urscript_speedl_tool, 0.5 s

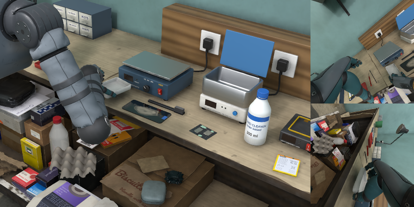R -152 709 1281, 54 67 52, -69 0 72, 50, tips 15 2 125, 14 90 125, 6 45 63, -10 43 56, -22 42 51. L -247 379 1314, 0 100 0, -59 0 -81, 96, tips 15 12 123, 21 -106 124, 4 -106 125, -13 -107 122, -28 -104 102. Camera 746, 1 51 86, 100 -3 0

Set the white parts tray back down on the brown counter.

speedl(in_tool([0.037, 0.000, 0.033, 0.00, 0.00, 0.00]), a=5) # right
rq_move(161) # right
set_thumb([0.000, 0.000, 0.000]) # right
set_index([0.000, 0.000, 0.000]) # right
set_middle([0.000, 0.000, 0.000]) # right
set_ring([0.000, 0.000, 0.000]) # right
set_little([0.000, 0.000, 0.000]) # right
speedl(in_tool([0.000, 0.000, 0.000, 0.00, 0.00, 0.00]), a=5) # left
rq_move(0) # left
set_thumb([0.000, 0.000, 0.000]) # left
set_index([0.000, 0.000, 0.000]) # left
set_middle([0.000, 0.000, 0.000]) # left
set_ring([0.000, 0.000, 0.000]) # left
set_little([0.000, 0.000, 0.000]) # left
